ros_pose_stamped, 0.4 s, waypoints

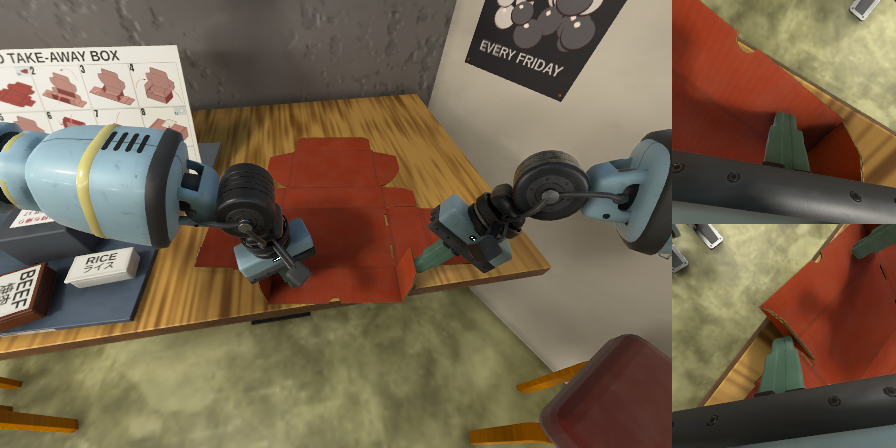R 467 -145 64, 0 51 -86, 41 78 47, 0. L 464 79 15, 1 -16 -99, -43 89 -15, 0. Base. Head 0 50. Camera 225 1 458, 64 0 -77, 0 -100 0
right_pose: {position: {x: 0.4674, y: -0.1449, z: 0.0643}, orientation: {x: -0.200, y: -0.943, z: -0.260, w: 0.055}}
right_gripper: {position: 0.0000}
left_pose: {position: {x: 0.4638, y: 0.0786, z: 0.0153}, orientation: {x: 0.218, y: -0.973, z: 0.078, w: 0.012}}
left_gripper: {position: 0.0000}
base: {forward: 0.0000, left: 0.0000, turn_left: 0.000}
head: {pan: 0.001, tilt: 0.873}

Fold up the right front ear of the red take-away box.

right_pose: {position: {x: 0.4660, y: -0.0848, z: 0.0409}, orientation: {x: -0.201, y: -0.943, z: -0.261, w: 0.055}}
left_pose: {position: {x: 0.4628, y: 0.0776, z: 0.0084}, orientation: {x: 0.217, y: -0.973, z: 0.079, w: 0.017}}
base: {forward: 0.0000, left: -0.0002, turn_left: -0.001}
